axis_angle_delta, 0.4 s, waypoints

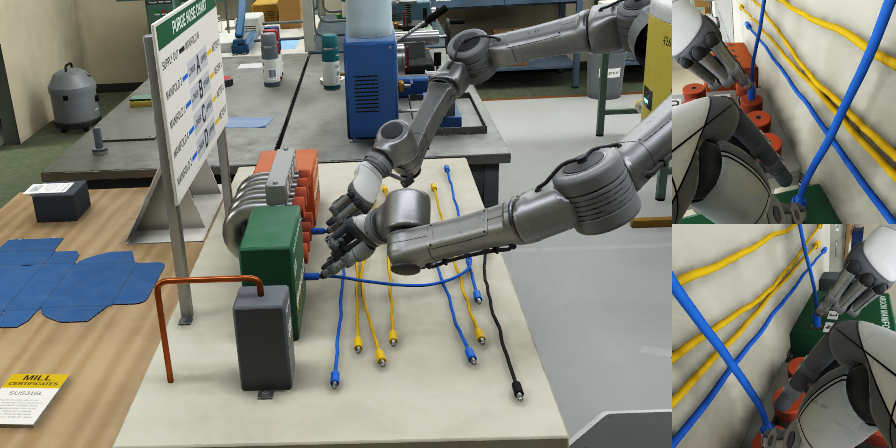R 785 -28 60, 77 -3 -64, 0 100 -4, 9, tips 16 32 134, 16 67 135, 7 48 80, -11 43 72. L 788 193 59, 78 2 -63, 0 100 4, 8, tips 16 -34 134, 17 -68 135, 6 -48 80, -11 -43 71. Base. Camera 703 1627 724, 4 -93 -37, -100 -2 -5

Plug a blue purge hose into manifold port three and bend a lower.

right position: -0.9 -0.1 2.1; rotation: -0.55 0.83 0.14 0.1; gripper: 0.7; thumb: 0.0 0.2 0.1; index: 0.0 0.0 0.0; middle: 0.0 -0.1 0.0; ring: 0.0 0.0 0.0
left position: -0.9 0.0 2.1; gripper: 0.7; thumb: 0.0 -0.1 0.0; index: 0.0 0.1 0.1; middle: 0.0 0.0 0.0; ring: 0.0 0.0 0.0
base: 0.0 0.0 0.0
